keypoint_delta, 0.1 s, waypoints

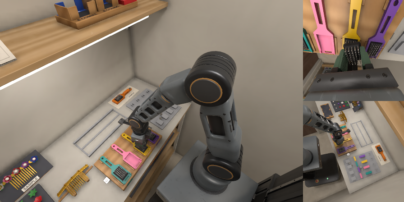R -48 672 364, -1 100 1, 27 -1 96, 35. Base. Camera 759, 0 73 68, 100 -1 0

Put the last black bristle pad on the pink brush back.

R506500424508499533497500463 B500500500
